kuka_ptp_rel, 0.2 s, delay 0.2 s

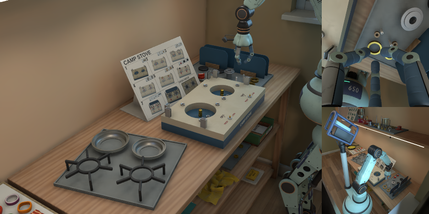R joints -2 20 119 0 36 94, 414 12 970, 0 0 -100, -4 -100 0, 23, tips 0 -19 146, 17 10 146, -17 10 146. Torso joints 309. Base. Camera -267 1684 1714, 51 -71 -49, -82 -56 -4

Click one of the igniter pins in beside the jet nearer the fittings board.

PTP_REL {A1 2.11, A2 2.08, A3 0.00, A4 0.38, A5 -2.08, A6 -2.42}
GRIP(23.1)
